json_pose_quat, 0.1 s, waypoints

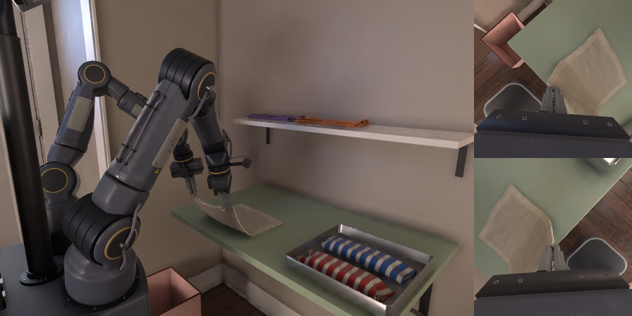R 479 -80 125, 23 0 -97, -69 -71 -16, 4. L 479 127 125, 23 -1 -97, 68 -71 16, 2. Base. Camera -97 -786 489, 64 74 -22, 75 -66 -1
{"right": {"position": [0.479, -0.080, 0.125], "rotation": [0.044, -0.917, 0.380, -0.108], "gripper": 0.004}, "left": {"position": [0.479, 0.127, 0.125], "rotation": [0.046, 0.919, 0.378, 0.105], "gripper": 0.002}, "base": [0.000, 0.000, 0.000]}

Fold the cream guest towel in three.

{"right": {"position": [0.451, -0.082, 0.115], "rotation": [0.041, -0.917, 0.382, -0.102], "gripper": 0.001}, "left": {"position": [0.458, 0.133, 0.115], "rotation": [0.043, 0.919, 0.378, 0.100], "gripper": 0.001}}
